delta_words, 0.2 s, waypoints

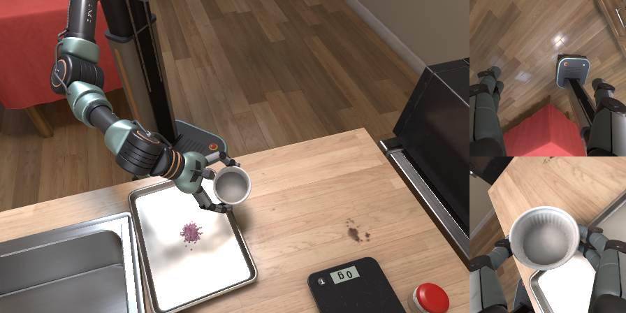R -17 663 441, 72 69 12, -25 41 -88, 80, tips 0 -53 146, 12 45 147, -12 44 147. L 224 461 1292, 0 100 0, -48 0 -88, 126, tips 0 75 145, 12 -74 147, -12 -74 147. Camera 763, 0 78 63, 100 1 0

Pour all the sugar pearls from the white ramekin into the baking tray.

R right 103 up 1 away 38 tipnear 17 ccw 11 tipright 5 close 14t500523499i500481498m500482498 L away 1 tipaway 0
